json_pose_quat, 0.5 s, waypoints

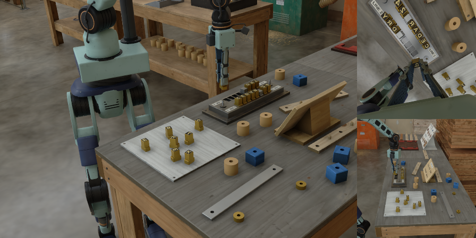R 353 365 118, 0 0 -100, 100 0 0, 19. Base. Camera 1637 -174 704, -85 24 -47, 31 95 -7
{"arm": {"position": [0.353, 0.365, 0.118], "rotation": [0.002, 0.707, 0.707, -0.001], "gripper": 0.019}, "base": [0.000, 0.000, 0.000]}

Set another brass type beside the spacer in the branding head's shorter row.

{"arm": {"position": [0.328, 0.442, 0.093], "rotation": [-0.001, 0.564, 0.826, 0.003], "gripper": 0.012}}
